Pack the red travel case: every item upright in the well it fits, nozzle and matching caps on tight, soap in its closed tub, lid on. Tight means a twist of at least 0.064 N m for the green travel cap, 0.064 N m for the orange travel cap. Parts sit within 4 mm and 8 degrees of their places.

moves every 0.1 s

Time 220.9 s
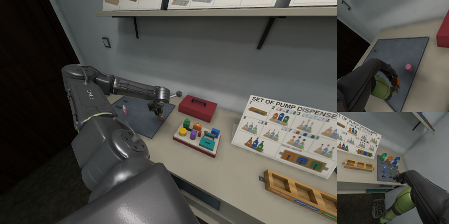C541 R611529199500600500585500553096t515488623i521606624m504606625r487607622l472604602e593537135 L485615380500600500545500411015t516470624i524438625m506440625r490457556l478458551e428542341 E558540

L564500489500515500500
L564499490500515500500
L564500490500515500500
L564500490500515500500e548539514
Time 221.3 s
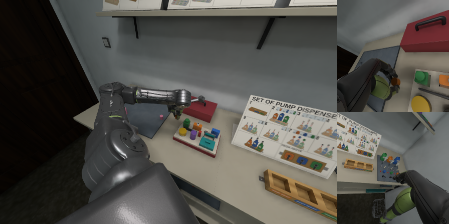C541 R611529199500600500585500553096t515488623i521606624m504606625r487607622l472604602e593537135 L517615375499600500521500402015t516470624i524438625m506440625r490457556l478458551e445563351 E558540

L562501490500515499500e550529510
L559502490500514499500
L547505491500511500500
L533506494501508499500
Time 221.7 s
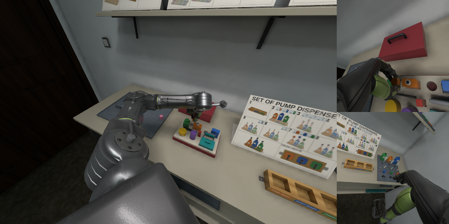C541 R610529199500600500585500553096t515488623i521606624m504606625r487607622l472604602e592537135 L542616371499600499501499400015t516470624i524438625m506440625r490457556l478458551e466575354 E558540

L516505497501505499500
L504501499
hold
hold
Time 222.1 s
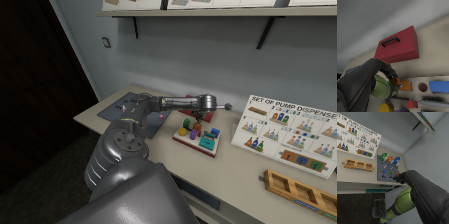C541 R610529199500600500585500553096t515488623i521606624m504606625r487607622l472604602e592537135 L546617371499600500496500400015t516470624i524438625m506440625r490457556l478458551e469576353 E558540

hold
hold
L498500500
hold
